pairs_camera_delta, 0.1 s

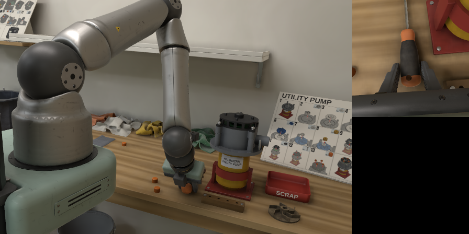R 38 211 910, 15 67 73, 93 15 -33, 37. Base. Camera 448, 7 -97 -25

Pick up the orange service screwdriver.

position x=+0 y=+0 z=+0 grip=-7 | base forward=+0 left=+0 turn_left=+0.0
